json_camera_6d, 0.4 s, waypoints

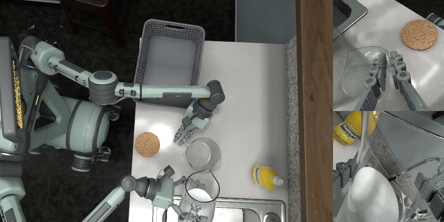R 118 286 835, 95 29 14, -6 59 -81, 108. L 49 104 980, -42 66 62, -80 -59 9, 9. Camera 1066, 0 -14 -99
{"right": {"position": [0.118, 0.286, 0.835], "rotation": [0.319, -0.756, -0.571, -0.058, 0.586, -0.808], "gripper": 0.108}, "left": {"position": [0.049, 0.104, 0.980], "rotation": [-0.424, 0.458, -0.782, -0.802, -0.591, 0.089], "gripper": 0.009}}

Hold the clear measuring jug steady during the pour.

{"right": {"position": [0.117, 0.277, 0.841], "rotation": [0.331, -0.868, -0.370, -0.040, 0.379, -0.925], "gripper": 0.098}, "left": {"position": [0.047, 0.103, 0.979], "rotation": [-0.421, 0.463, -0.781, -0.801, -0.593, 0.080], "gripper": 0.000}}
